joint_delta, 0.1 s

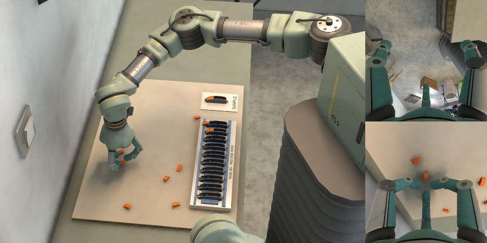R joints 79 44 -99 74 -119 85 73, 564 -339 860, 0 0 -100, -40 91 0, 19, tips 0 -18 133, 15 9 133, -15 9 132. L joints 107 47 -98 92 -117 115 -84, 522 292 1106, 0 0 -100, 0 -100 0, 142, tips 0 82 147, 71 -41 147, -71 -41 147. Torso joints 420. Base. Camera 722 750 2113, -21 -67 -71, -95 31 -1

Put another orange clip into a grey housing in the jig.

R491495501490501492494500t500500500i500500500m500500500 B500500500
